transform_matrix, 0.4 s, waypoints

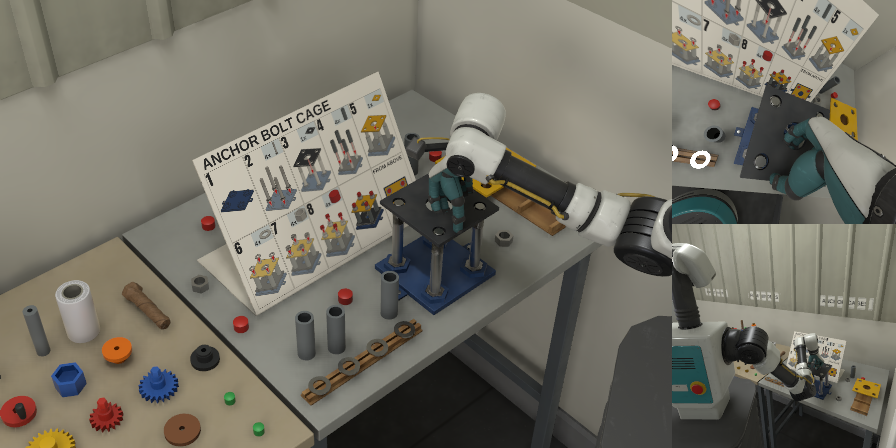R 452 -427 165, -21 29 -94, 61 -71 -35, 33, tips 14 21 124, 23 69 126, 6 69 126, -10 43 56, -22 42 51. Base. Camera 193 784 1237, 27 -70 -66, -94 -34 -2
matrix: 0.761 0.614 -0.209 0.452 0.648 -0.706 0.286 -0.427 0.028 -0.353 -0.935 0.165; gripper: 0.033; thumb: 0.014 0.021 0.124; index: 0.023 0.069 0.126; middle: 0.006 0.069 0.126; ring: -0.010 0.043 0.056; little: -0.022 0.042 0.051
base: 0.000 0.000 0.000

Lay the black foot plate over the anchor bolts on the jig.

matrix: 0.761 0.610 -0.220 0.452 0.648 -0.718 0.252 -0.427 -0.004 -0.335 -0.942 0.089; gripper: 0.019; thumb: 0.017 0.044 0.119; index: 0.022 0.055 0.122; middle: 0.005 0.056 0.120; little: -0.021 0.041 0.051
